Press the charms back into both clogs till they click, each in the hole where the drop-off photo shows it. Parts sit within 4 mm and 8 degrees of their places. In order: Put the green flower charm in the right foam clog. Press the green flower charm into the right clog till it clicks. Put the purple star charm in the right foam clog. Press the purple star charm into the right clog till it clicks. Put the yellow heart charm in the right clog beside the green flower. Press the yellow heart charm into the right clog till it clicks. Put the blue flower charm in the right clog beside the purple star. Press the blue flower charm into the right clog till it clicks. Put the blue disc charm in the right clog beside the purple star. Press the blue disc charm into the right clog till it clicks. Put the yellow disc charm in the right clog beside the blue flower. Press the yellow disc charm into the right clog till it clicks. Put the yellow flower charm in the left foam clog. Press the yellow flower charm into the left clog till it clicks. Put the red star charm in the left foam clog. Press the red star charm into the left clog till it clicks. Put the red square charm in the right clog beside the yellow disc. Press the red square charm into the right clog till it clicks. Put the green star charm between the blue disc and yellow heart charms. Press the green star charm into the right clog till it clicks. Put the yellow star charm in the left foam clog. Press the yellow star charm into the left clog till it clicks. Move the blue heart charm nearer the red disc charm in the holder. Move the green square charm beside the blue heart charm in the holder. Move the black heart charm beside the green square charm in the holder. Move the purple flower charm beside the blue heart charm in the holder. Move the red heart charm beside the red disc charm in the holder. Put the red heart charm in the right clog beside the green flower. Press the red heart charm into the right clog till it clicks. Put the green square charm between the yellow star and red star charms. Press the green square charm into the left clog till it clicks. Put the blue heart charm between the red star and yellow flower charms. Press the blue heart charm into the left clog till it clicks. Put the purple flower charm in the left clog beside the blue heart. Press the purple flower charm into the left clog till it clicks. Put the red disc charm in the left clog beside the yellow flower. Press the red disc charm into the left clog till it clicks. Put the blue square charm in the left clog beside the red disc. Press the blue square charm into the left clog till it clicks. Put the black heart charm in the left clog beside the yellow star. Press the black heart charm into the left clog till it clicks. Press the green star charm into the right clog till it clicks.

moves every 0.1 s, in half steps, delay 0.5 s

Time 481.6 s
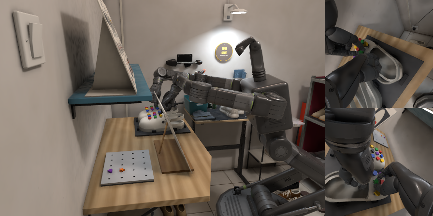C517 R488605595498600494466493406000t516536624i516558626m507545563r490543556l478541551e566573647 L512617590522596483595475479000t532422594i529390621m505460564r490462559l478462554e545565515

R501494497t503522491i504476489 L501516497
Rt504525489i506473487 L501518497i500498499
Rt504528487i506470485
R502492499t505531485i507467482 L501516496
Li501498499
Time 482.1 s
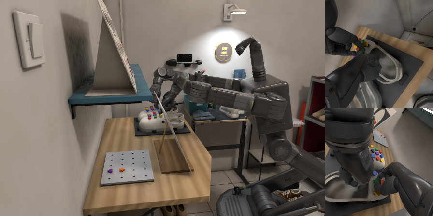C517 R488605595498600494466494406000t516536624i516558626m507545563r490543556l478541551e565573647 L512617590521596484595476479000t532422594i529390622m505460564r490462559l478462554e545565515

hold
Rt505530485
hold
L505516494i501498500
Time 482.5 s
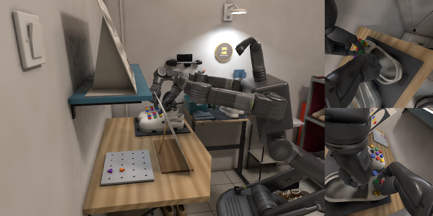C517 R488605595498600494466494406000t516537624i516557626m507545563r490543556l478541551e565574647 L511618590520597485595477479000t532422594i528390621m505460564r490462559l478462554e545565514

R501490497 L505518494
R501488497 L503520495i502498500
L503522497i502497499
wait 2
R502486499 L505524494i502495498
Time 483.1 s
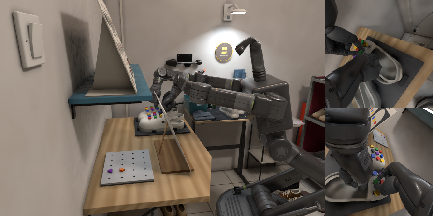C517 R488605595498600494466494406000t516537624i516558626m507545563r490543556l478541551e565574647 L511618590519597485595478479000t532422594i528391621m505460564r490462559l478462554e545566514

L505526494
R500484500 L505528494
Rt504527488i506470485r499501499l500500499 L503530497
Rt502519492i504478490m500501499l500501499 Li503496498
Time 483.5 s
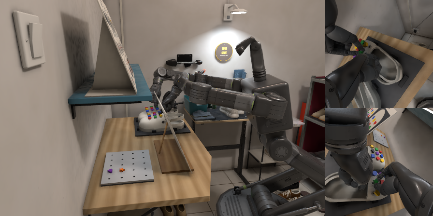C517 R488605595498600494466494406000t516537624i516557625m507545563r490543556l478541551e565574647 L511618590518597485595479479000t532422594i528392622m505460564r490462559l478462554e545566514

Rt501512496i503484494
Rt500513496
R500500500
Rm500499501 Li503496499
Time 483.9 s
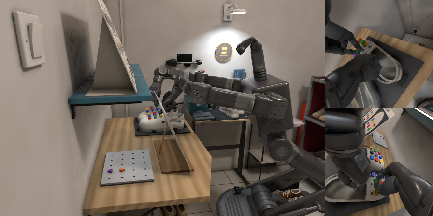C517 R489602595497600494466493406000t517537624i516557625m507545563r490543556l478541551e565573646 L512619590517597486596480478000t532422594i528390621m505460564r490462559l478462554e544566514

Li504496499
hold
Li504495498
R496500501
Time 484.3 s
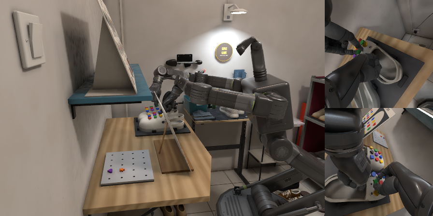C517 R489603594498600494466494406001t517535625i517557626m507546562r489543555l478542550e565573646 L511619590517598486596480479000t532422594i528391621m505460564r490462559l478462554e544566514

hold
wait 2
Rt501512496i502488495 Li504494498
Rt501510497i501490497
Rt500508497i500491497
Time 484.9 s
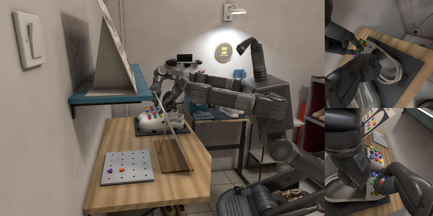C517 R488603595497600494466494406001t517535625i517557626m507545563r489543555l478542550e565573646 L511619590517598486596480479000t532422594i528391622m505460564r490462559l478462554e544566514

Rt500507498i500492498r500500501l501499501 Li505493497
Rt500506498i501492497m500500501 Li505495497
Ri501493498m500500502r500499502l501499502
Rt500505499i501494498 Li504494497
R499498503m500500502r500499502 L503514497
R501496502l501499501 L508494493i504493497
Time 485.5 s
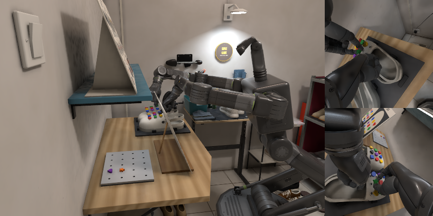C517 R488603595498600494466494406001t517535624i516558626m507545563r489543555l478542550e565573646 L511619590517598486596480479000t532422594i528391622m505460564r490462559l478462554e544566514

R500496500i501495498m500499502 L512470492
R501492497r500500501l500500501 L517448493
L525432492i498502501e508460500
Rt498504498 L530430489i497505502
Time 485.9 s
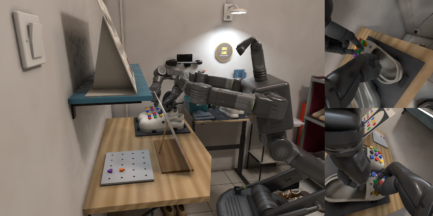C517 R488603595498600494466494406002t517534625i516558626m507545564r490542558l478541552e565573646 L511619590517598486596480479000t532422594i529391621m505460564r490462559l478462554e544566514

L533430484i497505502
Rm500500501 L535434477
Rt500505499l501500501 L542438460
L550442438i499501501
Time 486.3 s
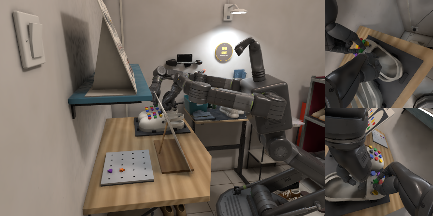C517 R488603595498600494466494406001t518535625i516558625m507544566r490542559l479540553e565573646 L513614589521596484595476479000t532422594i533384619m505460564r490462559l478462554e545564514

R503498497502504499500 L554452418500502500500e498472421
R503498497502508499500 L552460406e502472407
R504498499500512500500 L549470401499504503500e511462400
R502502499500514500500 L544478398499508503500e518468398
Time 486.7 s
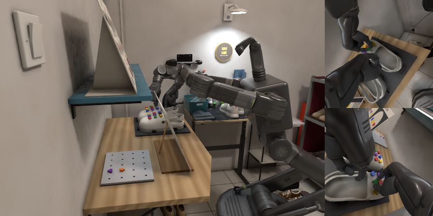C517 R488602595498600494466493406002t516534624i516558625m507544567r490542559l478541554e565572646 L520599585522596483595475479000t532422594i529389621m505460564r490462559l478462554e546554508

R502500499500514500500 L541484397499510503500e519484393
R502500499500514500500 L540486395499510503500e520500397
R502498499500510500500 L540488395499508503500e525506398
R502500499500506500500 L540492395499508503500e530512396
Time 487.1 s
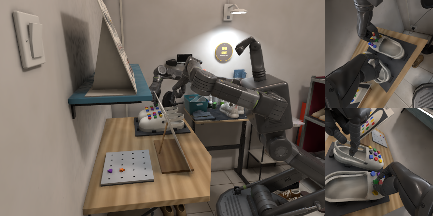C517 R488602595498600495463494407001t516534625i516558625m507544568r490542560l479541554e566572647 L530589569521596483595476478000t532422594i529390622m505460564r490462559l478462554e547547491

L539490398499510504500e538514394
L540494395499510504500e544522394
L537494405499508504500e548520407
L531496417501508502500
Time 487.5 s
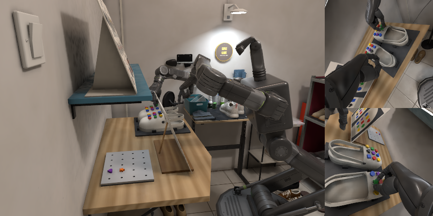C517 R488602595497600495455494411001t516534625i516558625m507544568r490542560l479541554e567572649 L537586552517597482594478473000t532422594i529390622m505460564r490462559l478462554e550545475

L526496435501506502500
L520498450498504501500
L513498469498502501500
L506498486
